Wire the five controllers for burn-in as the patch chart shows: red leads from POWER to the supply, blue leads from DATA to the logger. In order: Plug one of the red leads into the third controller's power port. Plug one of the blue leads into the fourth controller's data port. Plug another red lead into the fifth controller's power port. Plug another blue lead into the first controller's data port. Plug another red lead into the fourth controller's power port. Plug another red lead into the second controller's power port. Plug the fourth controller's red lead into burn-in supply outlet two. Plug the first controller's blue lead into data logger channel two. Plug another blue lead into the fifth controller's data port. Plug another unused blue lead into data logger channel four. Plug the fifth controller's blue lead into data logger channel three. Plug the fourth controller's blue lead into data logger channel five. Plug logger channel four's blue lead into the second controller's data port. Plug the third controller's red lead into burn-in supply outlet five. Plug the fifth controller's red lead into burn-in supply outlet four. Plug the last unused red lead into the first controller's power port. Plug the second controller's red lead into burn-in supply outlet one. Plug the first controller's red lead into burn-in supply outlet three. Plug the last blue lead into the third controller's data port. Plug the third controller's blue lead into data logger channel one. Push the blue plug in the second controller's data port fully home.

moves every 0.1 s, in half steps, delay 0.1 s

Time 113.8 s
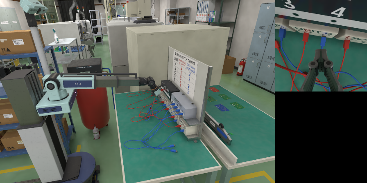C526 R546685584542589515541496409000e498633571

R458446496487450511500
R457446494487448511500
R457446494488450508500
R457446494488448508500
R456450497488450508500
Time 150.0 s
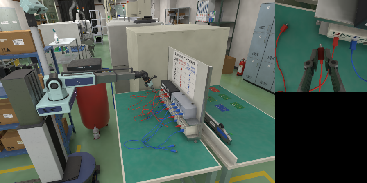C526 R536684635546587520540500408014e487634615

R531416400499538498500
R526428416499532498500
R518454445
R509474469500512500500
hold
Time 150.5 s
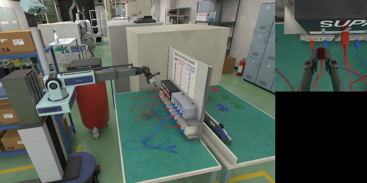C526 R541670618549586510519500402014e490620603

hold
hold
hold
R517498503499498498500
R532498507497496499500
R542498508
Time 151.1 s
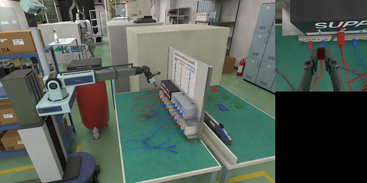C526 R541669618550586510518500402014e490620603

R540500509
R535500507
R532500507
R531502505
R529502506
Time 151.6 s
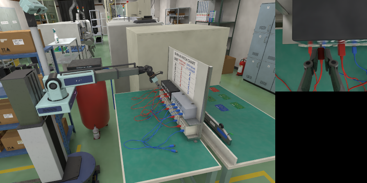C526 R548669619549587509520499402014e498619605

R527502505
hold
R510502502
R500502500
hold
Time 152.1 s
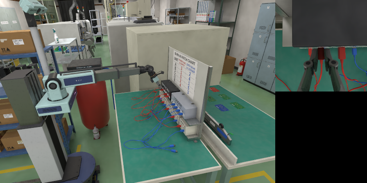C526 R549669619548587509520499402014e499619605

hold
R500502500
R500502500502500499510
hold
hold
hold
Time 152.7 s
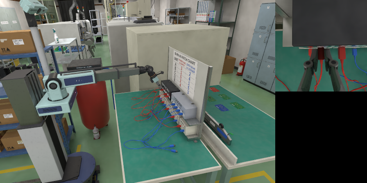C526 R549669619550586510520500402016e498620605

R496494500
R482472500
R467454510500500500506
R455460540500502500500
R451484577500506500500
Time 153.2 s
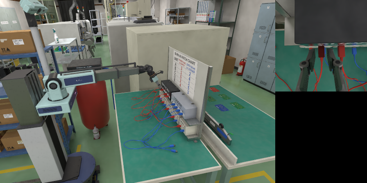C526 R547667619550586510520500402030e496617605

R458522605498508501500
R468546618498508501500
R475562621500508500500
R478566624500508500500
R479568626500508500500
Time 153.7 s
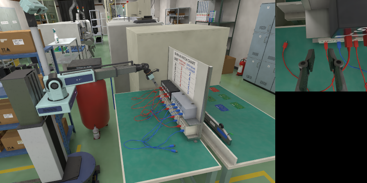C526 R540669637550586507516499401030e489619622

R481570625500508500500
R481570625500508500500
R480570623500508500500
R478570624500508500500
R478568620501508502500
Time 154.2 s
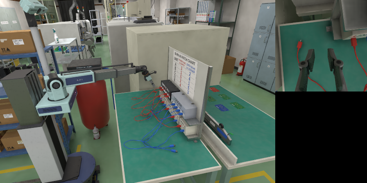C526 R535684663550586504510499400030e486633649

R481562607501508502500
R485550588
R490532558
hold
hold
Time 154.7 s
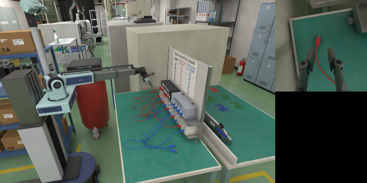C526 R532693680550587502505499400030e484641664

hold
hold
hold
R512522501
R526544503502502499500
